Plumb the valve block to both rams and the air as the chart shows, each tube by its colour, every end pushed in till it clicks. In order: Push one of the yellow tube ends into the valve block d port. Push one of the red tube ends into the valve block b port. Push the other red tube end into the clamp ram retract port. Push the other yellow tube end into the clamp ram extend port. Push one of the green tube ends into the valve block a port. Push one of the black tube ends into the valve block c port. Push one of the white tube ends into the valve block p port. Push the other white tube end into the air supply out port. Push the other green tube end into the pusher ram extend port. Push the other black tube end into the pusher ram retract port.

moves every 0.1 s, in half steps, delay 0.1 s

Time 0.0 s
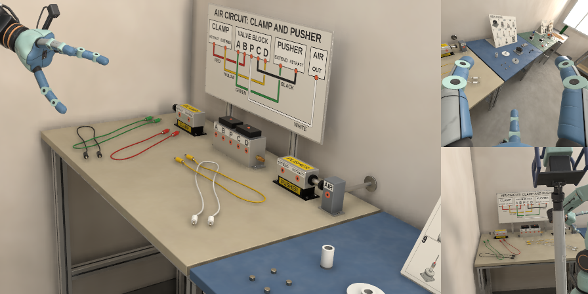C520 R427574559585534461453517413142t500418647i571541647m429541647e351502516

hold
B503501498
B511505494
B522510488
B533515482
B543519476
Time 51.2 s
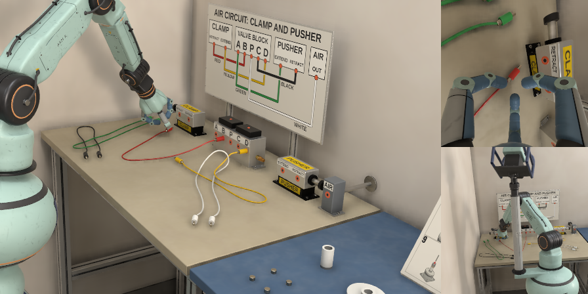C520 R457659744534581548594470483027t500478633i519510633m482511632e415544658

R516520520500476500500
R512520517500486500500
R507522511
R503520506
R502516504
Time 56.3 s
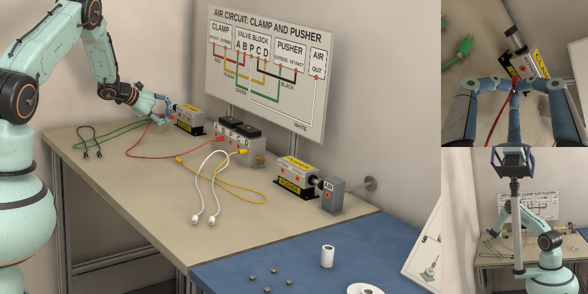C520 R459656753575549545565456438008t500487632i509505632m489506631e404556671

R500506500522496466500
R500504500519496468500
R500504500512498479500
hold
Ri497498498m505497497
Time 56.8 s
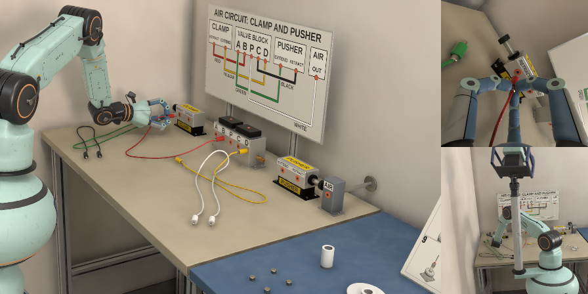C520 R459656754582519553555451432008t500487632i510505632m489506631e404568676

Rt500503498i498498499m504498498
hold
hold
R504496502500500498500m504497497
R507494507500498496500
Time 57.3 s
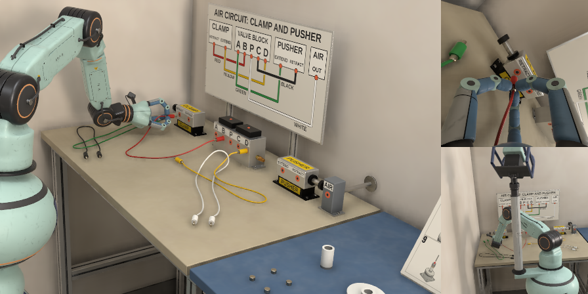C520 R459656753583518553555451432008t500487631i510505632m489506632e404569676

R509498507
R508502503
R506502503
R504500502
R504500500
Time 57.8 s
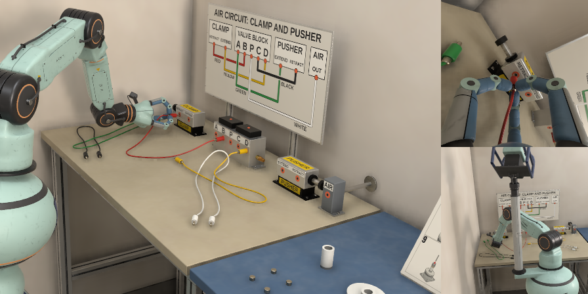C520 R461655755582517554554450432008t500487631i510505632m489506632e405570676

R506502503
R506502503i497498498
R506500503t500504498i496498497m505497496
R506500503i495497497m506496496
hold
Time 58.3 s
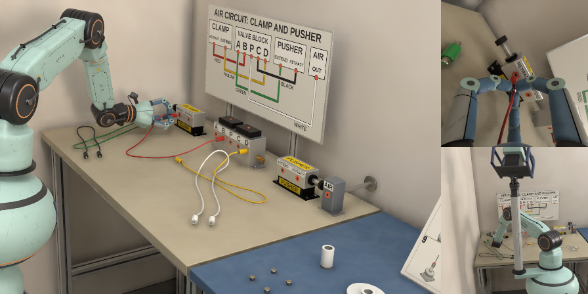C520 R462655755582517554555450432008t500487631i510505632m489506631e405570676

hold
R502502502
R498502500
R496500498
R492500495i496498498m505497497
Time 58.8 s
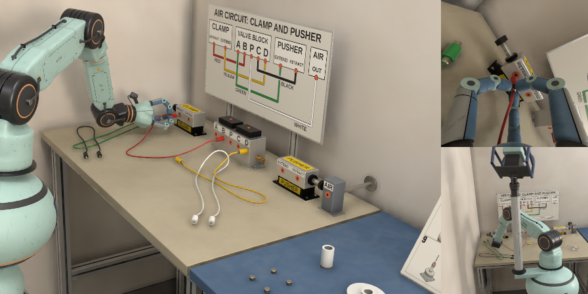C520 R461656755582517554554450432008t500487632i510504632m489505632e405570676

Rt500503498i498499498m504498497
hold
hold
R498498500507504491500
R498496502512504483500
